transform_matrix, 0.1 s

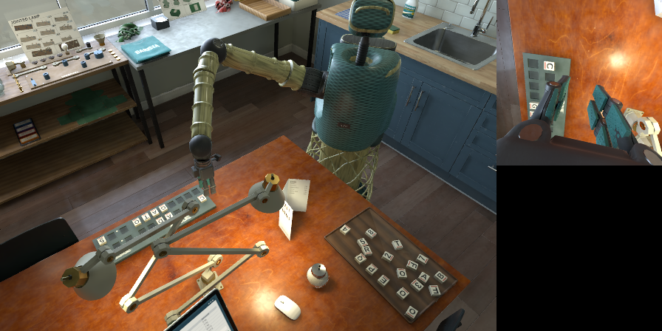R 781 -443 214, 1 -1 -100, 64 77 0, 43. Base. Camera 1584 134 1301, -64 -30 -71, -40 92 -3
matrix: -0.769 0.639 0.008 0.781 0.639 0.769 -0.008 -0.443 -0.011 -0.001 -1.000 0.214; gripper: 0.043
base: 0.000 0.000 0.000

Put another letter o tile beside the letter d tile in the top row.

matrix: -0.746 0.666 0.000 0.760 0.666 0.746 -0.002 -0.393 -0.002 -0.001 -1.000 0.239
